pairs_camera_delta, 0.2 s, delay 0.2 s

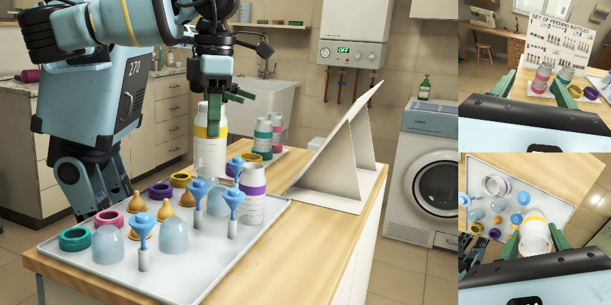R -32 -48 718, -6 96 29, 15 29 -94, 56. L 60 -189 1427, 83 36 -42, -52 24 -82, 74. Base. Camera 416, 5 -95 -31

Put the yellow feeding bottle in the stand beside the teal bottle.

R: position x=+25 y=-30 z=+98 rotation rx=+0.6 ry=+0.2 rz=-0.3 grip=-10 | L: position x=+0 y=+0 z=+0 | base forward=+0 left=+0 turn_left=+0.0
